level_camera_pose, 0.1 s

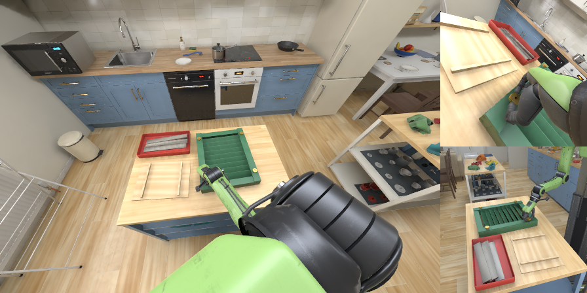R -93 766 367, 0 100 0, -52 0 85, 13, tips 19 28 106, 17 68 108, 7 44 72, -10 41 64. Base. Head -35 52. Camera 818, 0 79 62, 100 0 0
R477691342500600500448500585013t500500500i500500500m500500500r500500500 B500500500 E500500

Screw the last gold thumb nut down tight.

R477691342500600500448500585014t491500500i509499500m500500499r500500499
